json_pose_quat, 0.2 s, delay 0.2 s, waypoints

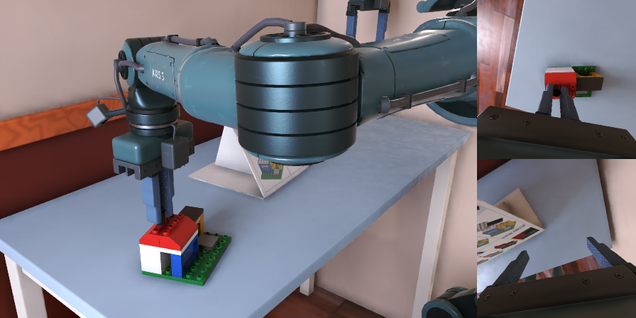R 539 -238 246, -1 1 -100, 0 -100 -1, 110. L 336 493 96, 0 0 -100, 31 -95 0, 14. Base. Camera -191 785 414, 71 -59 -37, -64 -77 0
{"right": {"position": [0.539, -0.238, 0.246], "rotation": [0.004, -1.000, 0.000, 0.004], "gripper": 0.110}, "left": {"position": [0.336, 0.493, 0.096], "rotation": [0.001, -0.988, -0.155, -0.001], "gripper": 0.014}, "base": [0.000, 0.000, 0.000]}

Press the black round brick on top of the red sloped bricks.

{"right": {"rotation": [0.000, -1.000, 0.000, 0.000]}, "left": {"position": [0.337, 0.493, 0.092], "rotation": [-0.002, -0.988, -0.155, -0.004], "gripper": 0.000}}
